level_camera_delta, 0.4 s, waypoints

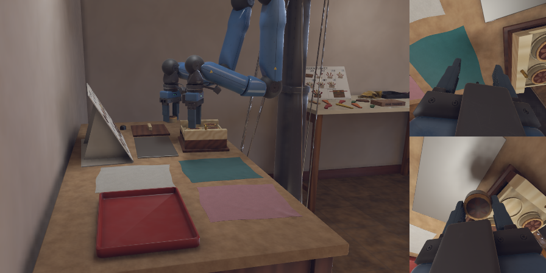R -148 340 1715, 0 100 -1, 60 0 80, 52. L -36 316 1494, 0 100 0, 25 0 97, 64. Base. Camera 460, 0 24 97, 100 -1 0

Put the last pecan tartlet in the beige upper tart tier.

R559500517500500500499 B500500500
